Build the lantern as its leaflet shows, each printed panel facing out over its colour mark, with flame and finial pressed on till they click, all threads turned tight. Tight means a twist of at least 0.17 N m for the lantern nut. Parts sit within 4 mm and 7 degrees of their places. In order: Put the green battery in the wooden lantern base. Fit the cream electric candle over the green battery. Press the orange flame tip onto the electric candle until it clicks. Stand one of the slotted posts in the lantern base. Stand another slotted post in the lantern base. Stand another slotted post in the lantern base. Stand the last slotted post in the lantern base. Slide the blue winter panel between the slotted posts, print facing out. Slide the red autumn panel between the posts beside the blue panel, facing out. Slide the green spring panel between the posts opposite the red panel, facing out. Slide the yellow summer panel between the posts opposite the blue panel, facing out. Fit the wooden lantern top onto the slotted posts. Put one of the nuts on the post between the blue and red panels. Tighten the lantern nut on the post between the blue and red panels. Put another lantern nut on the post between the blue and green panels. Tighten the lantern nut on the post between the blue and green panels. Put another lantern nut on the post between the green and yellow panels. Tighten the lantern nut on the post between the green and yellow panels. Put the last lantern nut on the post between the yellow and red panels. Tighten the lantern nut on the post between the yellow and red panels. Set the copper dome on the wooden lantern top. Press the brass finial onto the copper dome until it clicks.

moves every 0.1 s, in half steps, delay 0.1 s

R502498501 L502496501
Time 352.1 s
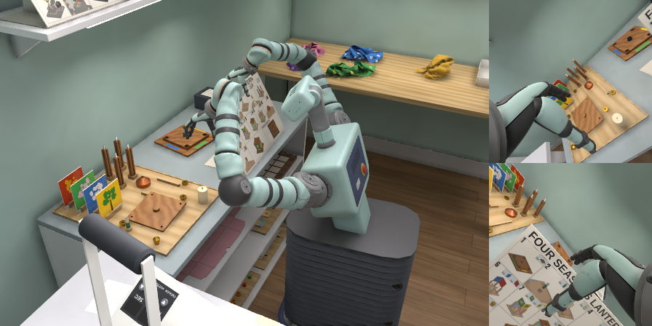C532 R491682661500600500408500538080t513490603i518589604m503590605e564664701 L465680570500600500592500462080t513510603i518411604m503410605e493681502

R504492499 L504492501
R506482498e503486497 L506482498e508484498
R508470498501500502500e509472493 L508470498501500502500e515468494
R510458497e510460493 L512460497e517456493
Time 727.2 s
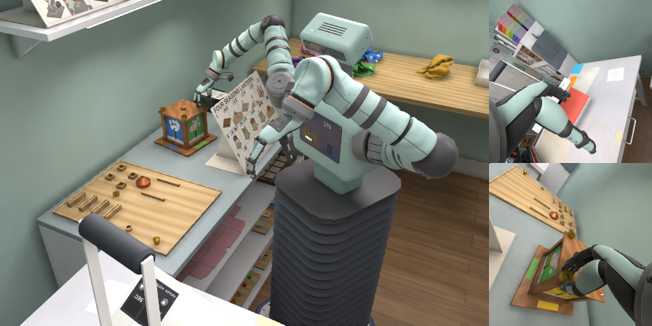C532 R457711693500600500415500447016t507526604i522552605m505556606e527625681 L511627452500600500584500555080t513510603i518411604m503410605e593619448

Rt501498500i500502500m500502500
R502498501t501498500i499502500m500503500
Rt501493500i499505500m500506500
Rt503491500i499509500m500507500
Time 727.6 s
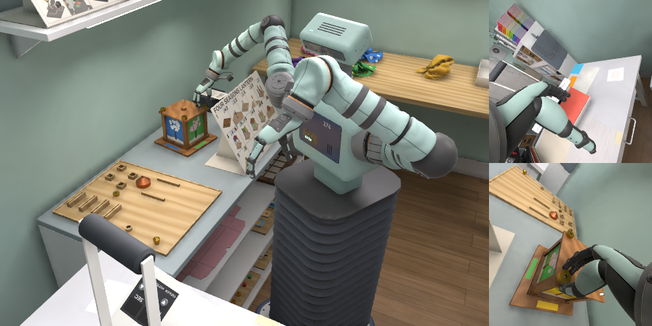C532 R456712693500600500415500447022t508523604i522556605m505559606e527625681 L511627452500600500584500555080t513510603i518411604m503410605e593619448

Rt504493500i499508500m500504500
Ri499504500m500501500
Rt502499500
hold
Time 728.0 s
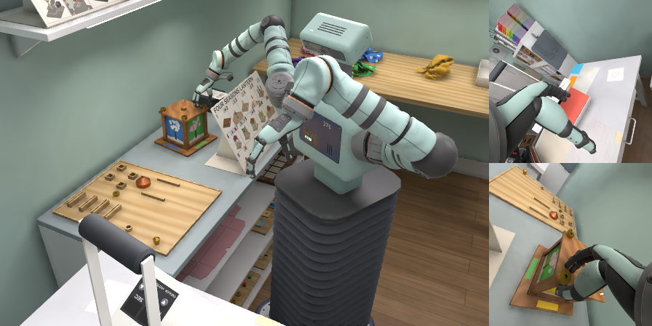C532 R456712693500600500415500447035t512515604i520563605m505564606e527625681 L511627452500600500584500555080t513510603i518411604m503410605e593619448

Rt501500500
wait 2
R501496498500474500500
R501496498500446500500
R501498498500436500500e465528507
R501498498500442500500t500503500i500497500m500496499
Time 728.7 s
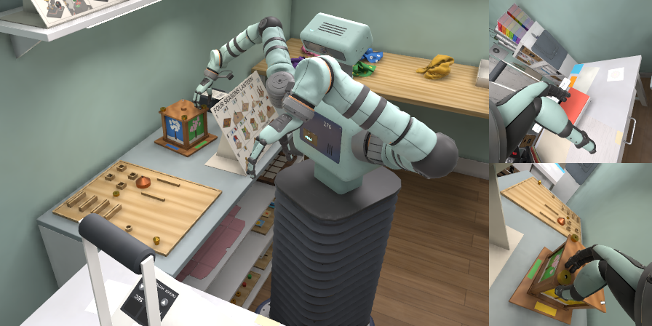C532 R457711693500600500427500431035t512515604i520563605m505563606e523627682 L511627452500600500584500555080t513510603i518411604m503410605e594619448

R503496500500464500500t500505500i500495500m500494499
hold
Rt500504500i500495500m500495500
Rt500504500i500495500m500496500
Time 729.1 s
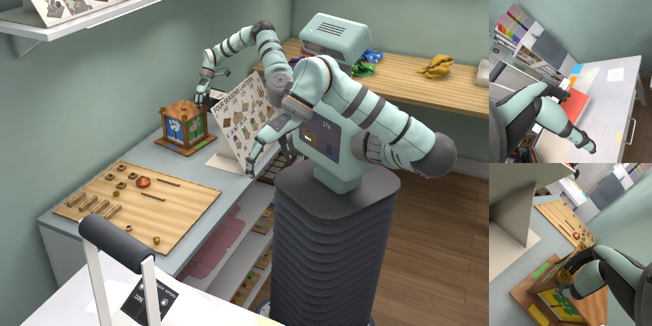C532 R456712693500600500450500414027t513519604i520559605m505559605e518630682 L511627452500600500584500555080t513510603i518411604m503410605e593619448

R503496500t500504500i500495500m500496500
Rt500504500i500495500m500496500
Rt500504500i500495500m500501500
Rt501508498i499496499m500497499
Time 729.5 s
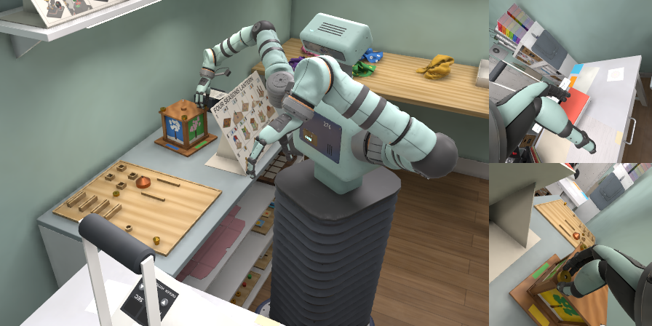C532 R456711693500600500449500414020t513522605i520555605m505555605e518630682 L511627452500600500584500555080t513510603i518411604m503410605e593619448

Rt501517495i498493498m500493497
R503498500500502500500t502520493i498491496m499490496
R503498500500512500500t501515495i498492497m499492497
R503496500500526500500t501516495i499491497m500491497
R500496500500536500500
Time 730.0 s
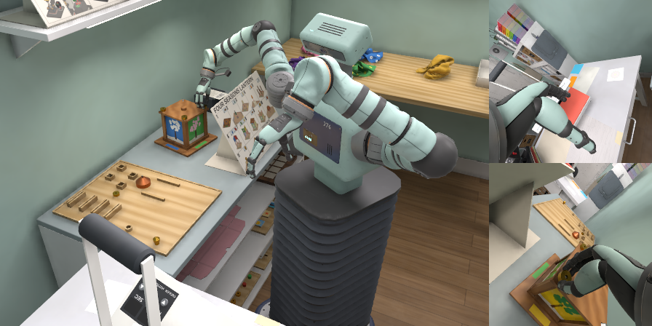C532 R457712693500600500446500416016t513525604i520553605m505554605e519630682 L511627452500600500584500555080t513510603i518411604m503410605e593619448

R502496501500540500500t503519494i498490497m500489496
R502496501500536500500t504521492i498489497m499488495
R502498501500532500500t506523491i498489496m499486494
R502498501500526503500
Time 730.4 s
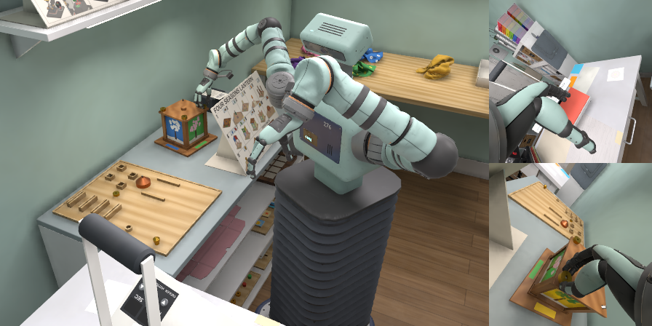C532 R457711693501600500425500434016t509525604i520552605m506555605e524627682 L511627451500600500584500555080t513510603i518411604m503410605e593619448

R502496501500518503500t506517494i498492497m499490496
R502496501500508500500t502506499i498498500m499497499
Rt501499500i499501500m500501500
Rt501498500i499502500m500501500
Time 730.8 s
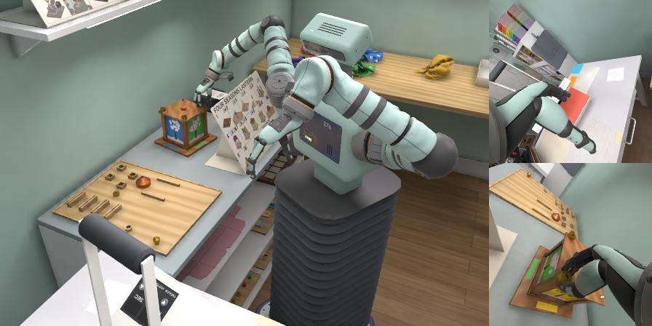C532 R457711693500600500417500444015t508525604i522552605m505555605e526625681 L511627452500600500584500555080t513510603i518411604m503410605e593619448

Rt501498500i500502500m500502500
R502498501t501498500i500502500m500502500
Rt501494500i500506500m500506500
Rt502493501i500509500m500506500
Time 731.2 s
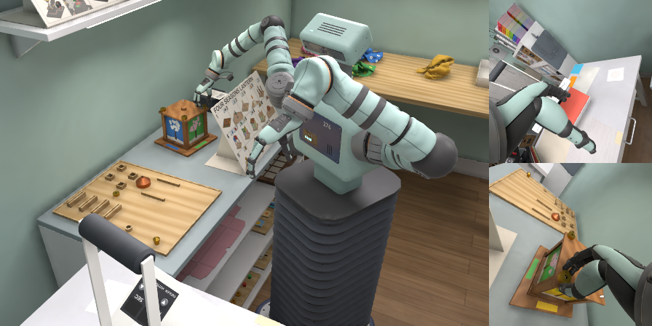C532 R456712693500600500417500444021t509522604i521555605m505557605e526625681 L511627452500600500584500555080t513510603i518411604m503410605e593619448

Rt503494501i499508500
Ri499504500
Rt502499500
Ri499499500
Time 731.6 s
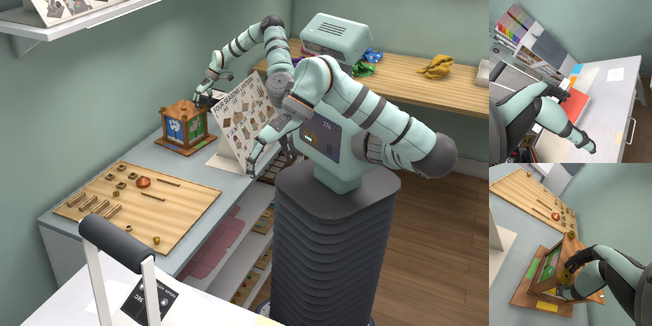C532 R457712693500600500417500444035t511516605i521564606m506563605e526625681 L511627452500600500584500555080t513510603i518411604m503410605e593619448

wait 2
R495476490500490500500
R486458480500476500500e494494498
R473468467500458500500
R462484455500442500500
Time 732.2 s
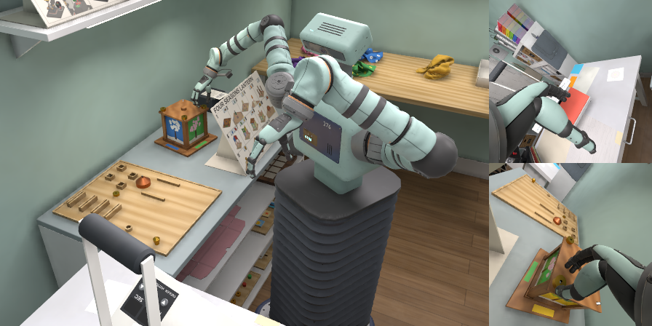C532 R455707691500600500422500437034t512516605i520563605m506563605e526624681 L511627452500600500584500555080t513510603i518411604m503410605e593619448

R459494452500434500500
R459498452500434500500
R461498454500434500500
R464498456500434500500
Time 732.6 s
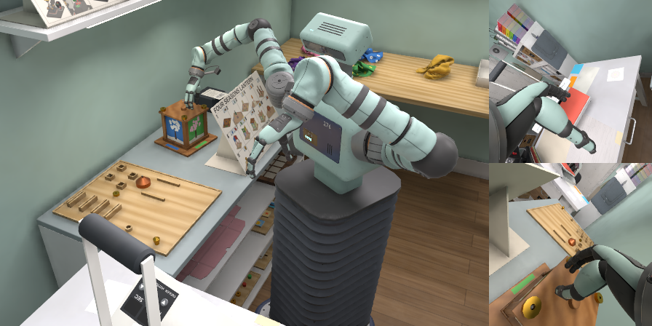C532 R446706681500600500459500409034t512516605i520563605m505563605e512628680 L511627452500600500584500555080t513510603i518411604m503410605e594619448

R467498456500434500500
R468500457500434500500
R468502457500434500500
R468502457500434500500
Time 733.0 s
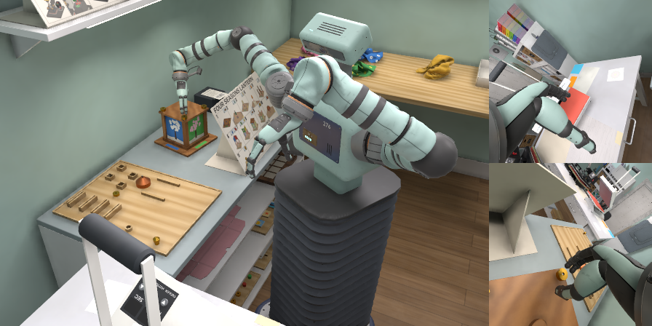C532 R437706672500600500509500400034t512516605i520563605m505563605e496635676 L511627452500600500584500555080t513510603i518411604m503410605e594619448

R470504459500434500500
R471506460500434500500
R471506460500434500500
R472506458502434501500e439524446
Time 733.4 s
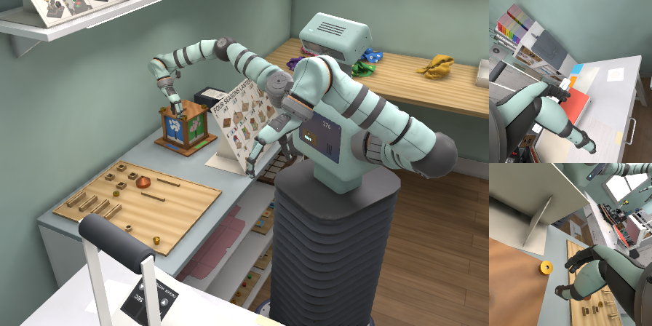C532 R430708663500600500557500418034t512516605i520563605m505563605e482642668 L511627452500600500584500555080t513510603i518411604m503410605e594619448

R474508460502434501500e444516439
R474508460502432501500
R474510457500432500500
R474512457500434500500
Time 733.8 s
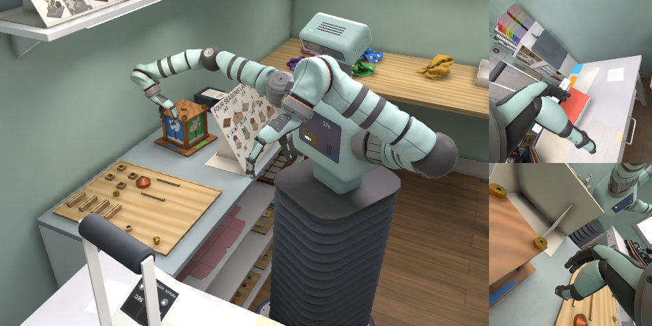C532 R423710654500600500590500456034t512516605i520563605m505563605e470647656 L511627452500600500584500555080t513510603i518411604m503410605e594619448

R474514457502434501500
R474514457502434501500
R474516457500432500500
R475516455500434500500
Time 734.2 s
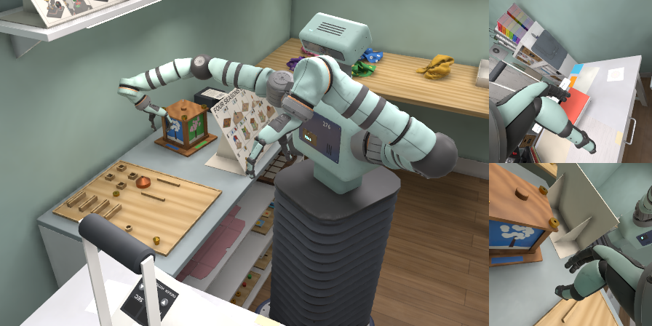C532 R417714645500600500600500506034t512516605i520563605m505563605e462649642 L511627452500600500584500555080t513510603i518411604m503410605e594619448

R473516454500434503500
R473518454500434503500
R472518453500434500500
R472518453500434500500
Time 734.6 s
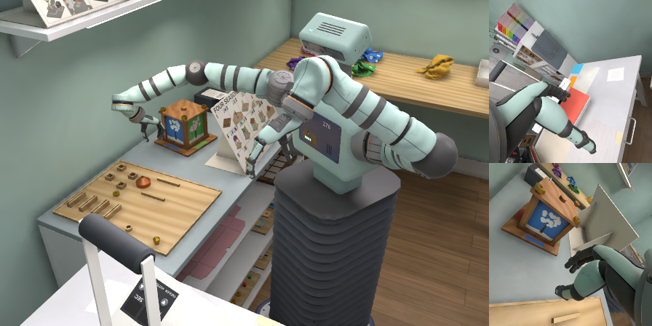C532 R410719634500600500584500554034t512516605i520563605m505563605e459650632 L511627452500600500584500555080t513510603i518411604m503410605e594619448

R470520451500434503500
R470522449500434503500
R470522449499434502500
R470522449499434502500
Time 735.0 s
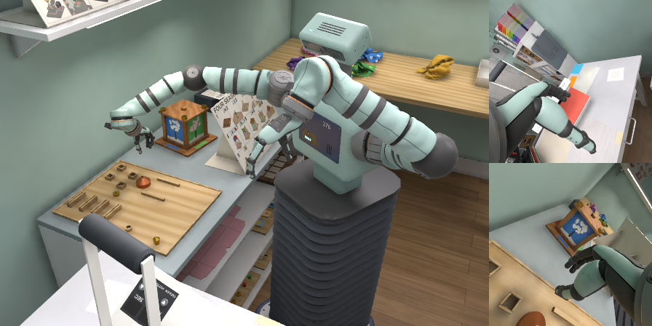C532 R403724623501600500547500588034t512516605i520563605m505563605e457652625 L511627451500600500584500555080t513510603i518411604m503410605e594619448

R469522447499434502500
R468522444499432502500
R467522443499432502500
R466524445499434502500
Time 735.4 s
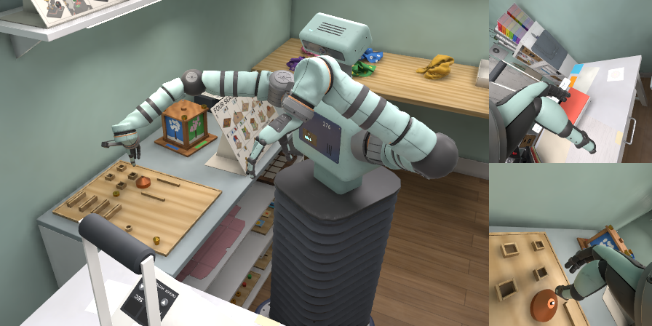C532 R395730611501600500497500600034t512516605i520563605m505563605e456654619 L511627451500600500584500555080t513510603i518411604m503410605e594619448

R466526445499434502500
R464526443499434502500
R464526441497434503500
R466526445497438503500
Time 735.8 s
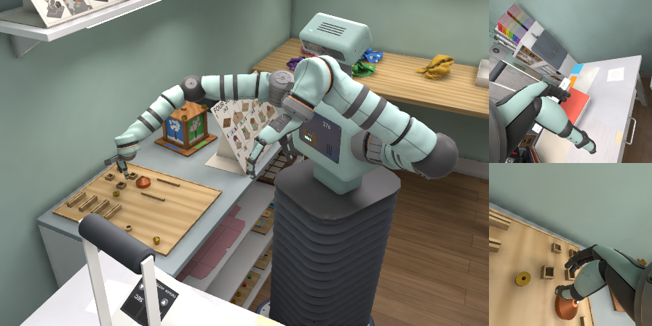C532 R387736598501600501448500586034t512516605i520563605m505563605e456658614 L511627451500600500584500555080t513510603i518411604m503410605e594619448

R474528460499454502500
R485528474499472502500
R493516489497488503500
hold
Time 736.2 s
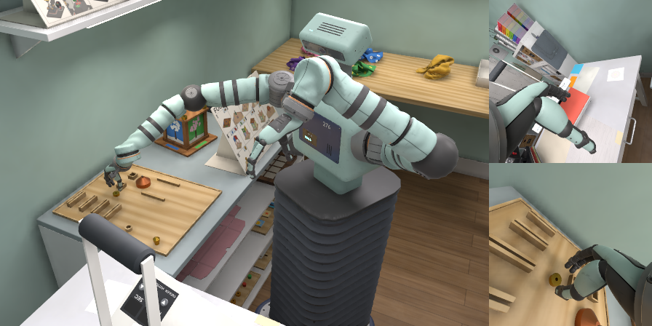C532 R381742588501600501421500562034t512516605i520563605m505563605e456664610 L511627451500600500584500555080t513510603i518411604m503410605e594619448

R503498503499500502500
R503496503
hold
hold
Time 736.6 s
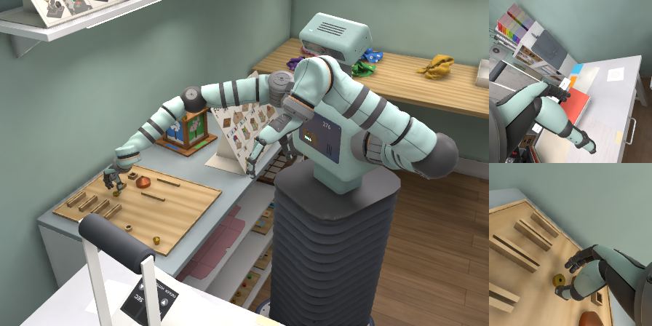C532 R381743588500600500421500561034t512516605i520563605m505563605e456665610 L511627451500600500584500555080t513510603i518411604m503410605e594619448

hold
hold
R503496503
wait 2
R502496501
R502502501
R505514504
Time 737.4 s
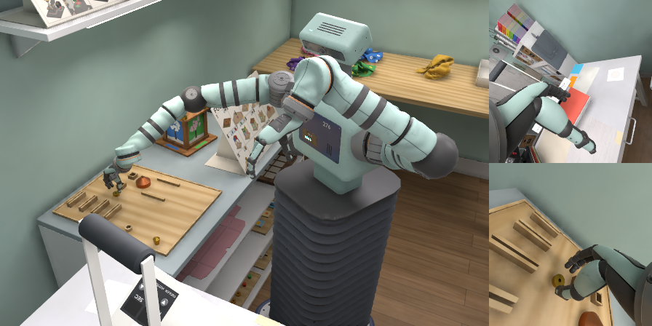C532 R381743589500600500421500561034t512516605i520563605m505563605e456665610 L511627451500600500584500555080t513510603i518411604m503410605e594619448

R505520504
R503518503
R503512503
R502508501
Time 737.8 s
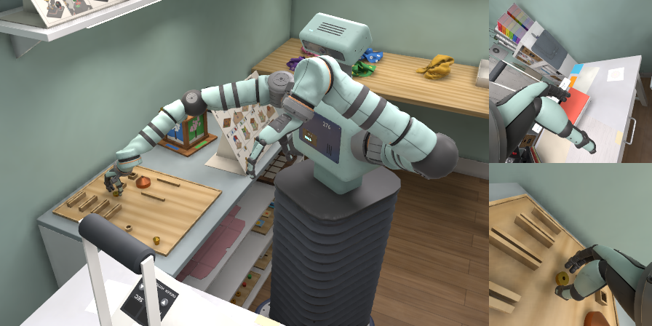C532 R381747589500600500421500561034t512516605i520563605m505563605e457668609 L511627451500600500584500555080t513510603i518411604m503410605e594619448

R503504500t501506500i500494500m500494500
R504500501t501511500i500488500m500489500
Rt500512500i500487500m500488500
Rt500503500i500498500m500499500
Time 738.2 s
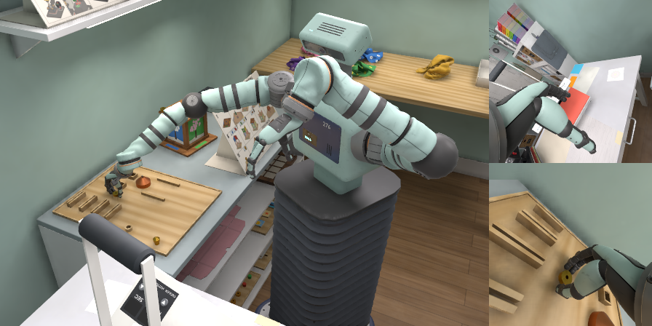C532 R381749589500600500421500561025t513520605i520558606m506558606e457670609 L511627451500600500584500555080t513510603i518411604m503410605e594619448

Rt500505498i499498498m500499498
Rt501511496i499496497m500497497
Rt502513496i499494498m499494498
hold
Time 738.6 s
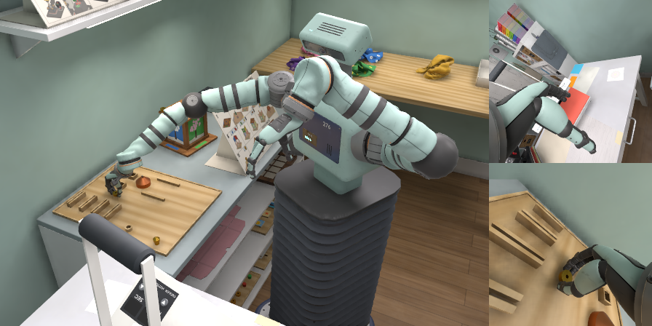C532 R381749589500600500421500561019t513524604i520555605m506555605e457670609 L511627451500600500584500555080t513510603i518411604m503410605e594619448

R503494500i499493499
R503490500t501512497i499492498m500494498
R504484501
R503478503
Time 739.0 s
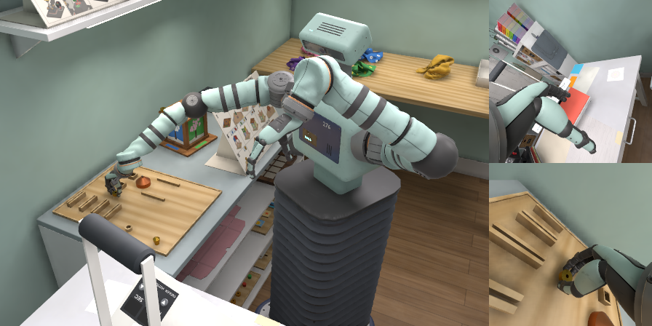C532 R381749589500600500421500561017t513524604i520555605m505554605e457669609 L511627451500600500584500555080t513510603i518411604m503410605e594619448

R503480503
hold
hold
R503496500
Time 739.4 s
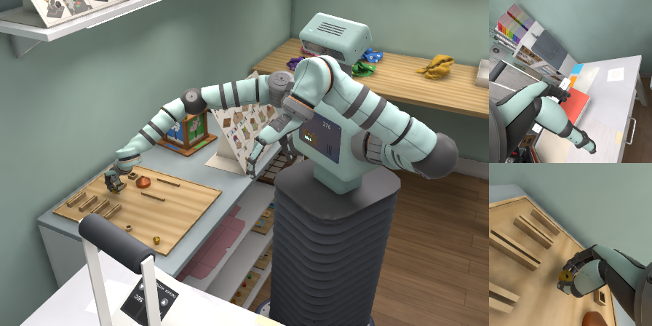C532 R381746589500600500421500561017t513524604i520554605m505554605e456667610 L511627451500600500584500555080t513510603i518411604m503410605e594619448

hold
hold
R510470513500496500500
R518442525500492500500
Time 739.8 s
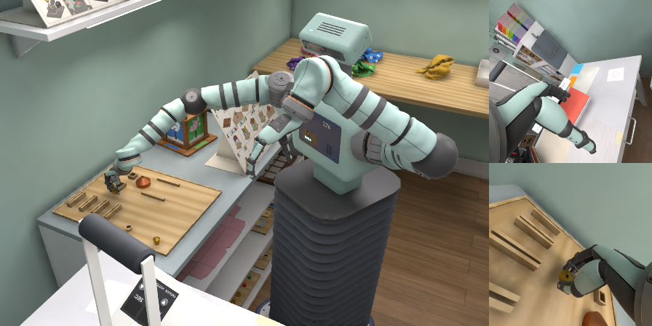C532 R381746589500600500421500561017t513524604i520554605m505554605e456667610 L511627451500600500584500555080t513510603i518411604m503410605e594619448

R526422538498490499500
R531412547498490499500
R533412557500488500500
R534416562501488498500
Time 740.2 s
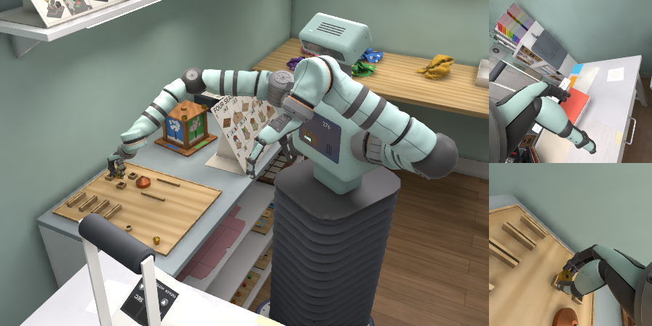C532 R385731596500600500417500555017t513524604i520554605m505554605e457651625 L511627451500600500584500555080t513510603i518411604m503410605e594619448

R534420568500488497500
R535426574500488497500
R533438575500490497500
R530448576500490500500
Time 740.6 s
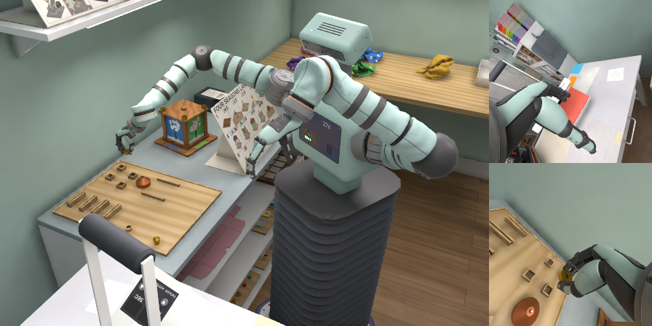C532 R392714611500600500412500547017t513524604i520554605m505554605e465639645 L511627451500600500584500555080t513510603i518411604m503410605e594619448

R527460570500492500500
R522472558501494498500
R513484532
R505492510
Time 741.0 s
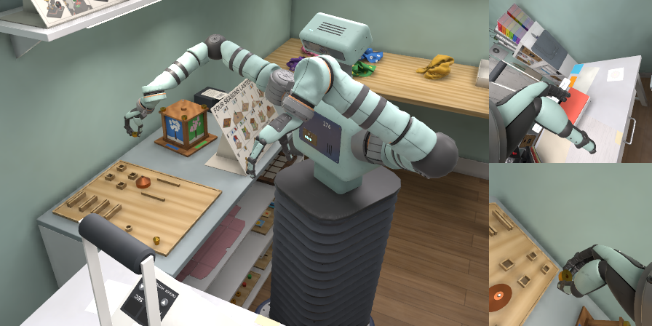C532 R398706626500600500409500541017t513524604i520554605m505554605e475635659 L511627452500600500584500555080t513510603i518411604m503410605e594619448

R503496500
hold
hold
hold
